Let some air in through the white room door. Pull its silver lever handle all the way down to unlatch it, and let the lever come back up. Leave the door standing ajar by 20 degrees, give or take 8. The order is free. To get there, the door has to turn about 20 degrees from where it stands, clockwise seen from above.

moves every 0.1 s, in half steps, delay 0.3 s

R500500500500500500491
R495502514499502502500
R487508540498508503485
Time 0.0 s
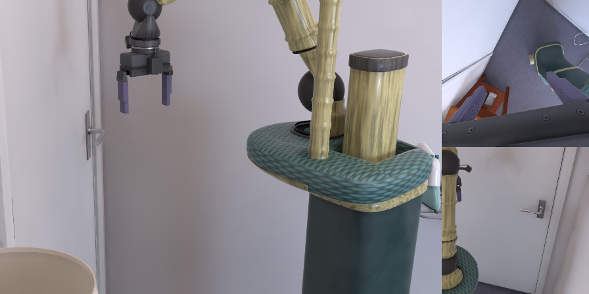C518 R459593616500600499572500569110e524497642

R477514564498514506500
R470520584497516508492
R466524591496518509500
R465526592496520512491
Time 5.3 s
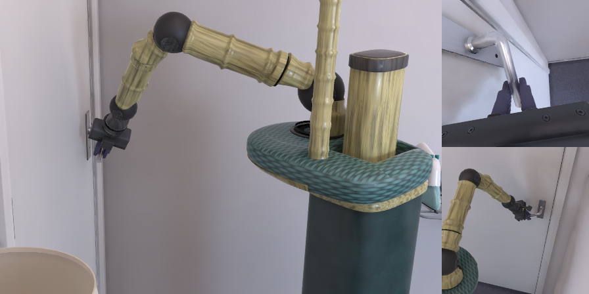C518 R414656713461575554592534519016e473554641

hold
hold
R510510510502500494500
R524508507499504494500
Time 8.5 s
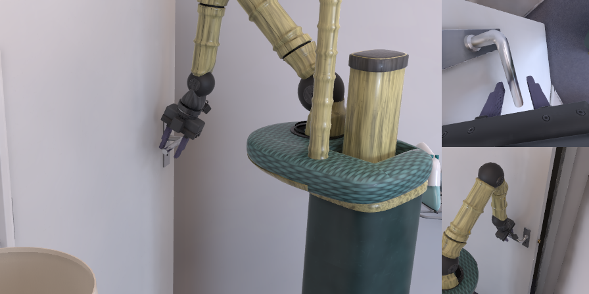C518 R467645693462591515585541466048e507514678

R513468495
R523448492500500497500
R532436488497500493500
R543434484495500487500
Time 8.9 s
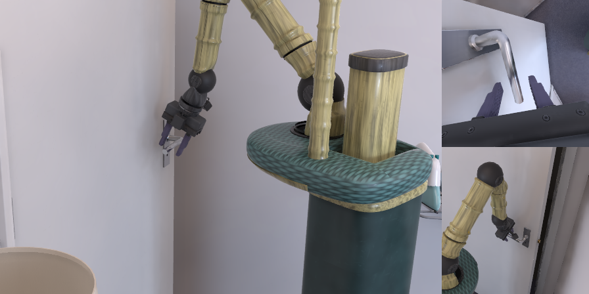C518 R468642692462591514585541466048e510513678

R553444481493500478500
R547456482492500477500
R538468485493500483500
R520484492495500489500
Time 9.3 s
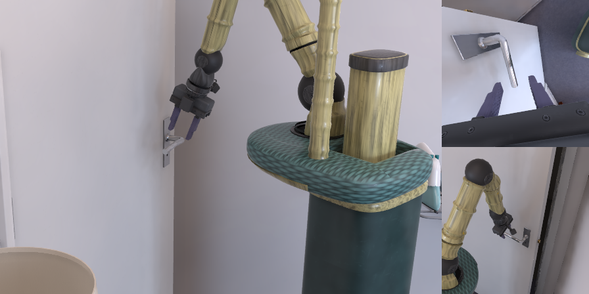C518 R476629689468594512587534465048e522502672

R507496497
hold
hold
hold
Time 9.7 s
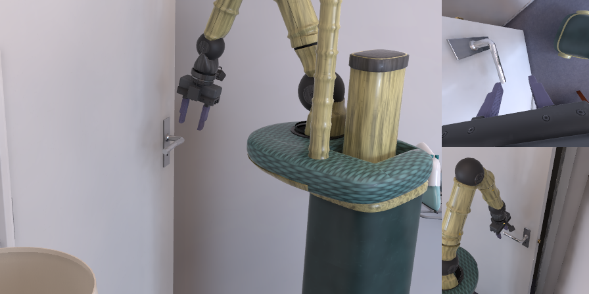C518 R483623687479597508591523464048e531497666

hold
hold
hold
hold
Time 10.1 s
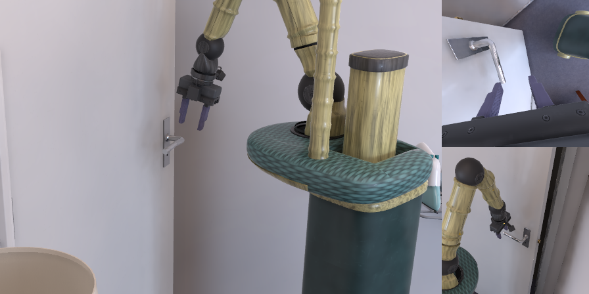C518 R483623687479597508591522464048e530497666

hold
hold
hold
hold
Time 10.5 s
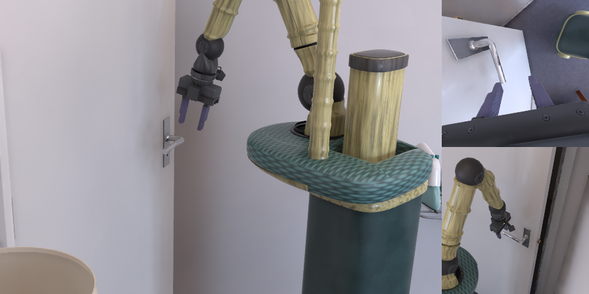C518 R482623687479597508591522464048e530497666

hold
hold
hold
hold
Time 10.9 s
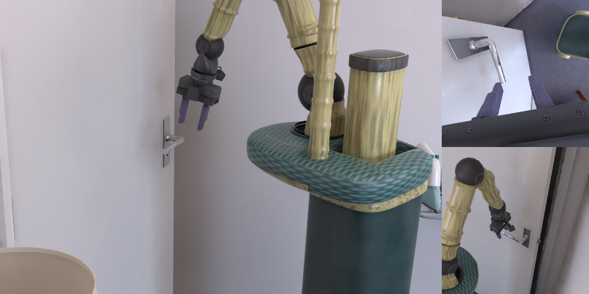C518 R482623687479597508591522464048e530497666

done
